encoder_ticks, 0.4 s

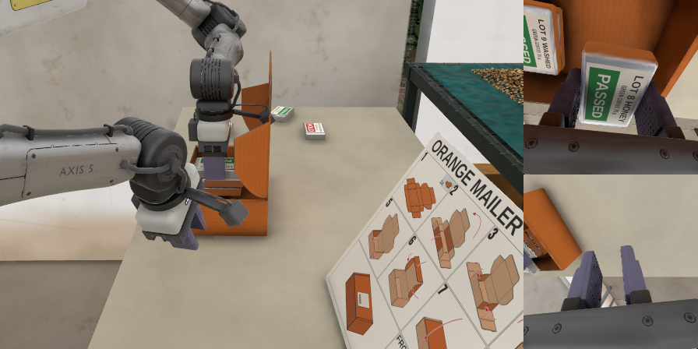R joints 46 63 -86 123 58 -47 72, 355 -216 140, 13 42 -90, -13 -89 -44, 24. L joints 46 28 -87 114 48 -90 91, 342 57 112, 0 0 -100, 10 -100 0, 56. Torso joints 487. Base. Camera 527 -798 539, -10 88 -46, 99 11 1
2572,2770,1073,3452,2711,1518,2864,24,2575,2361,1062,3344,2590,1027,3083,56,487,0,0,2048

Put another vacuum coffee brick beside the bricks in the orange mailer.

2571,2771,1073,3453,2711,1518,2865,24,2552,2355,1050,3301,2563,1064,3064,54,487,0,0,2048
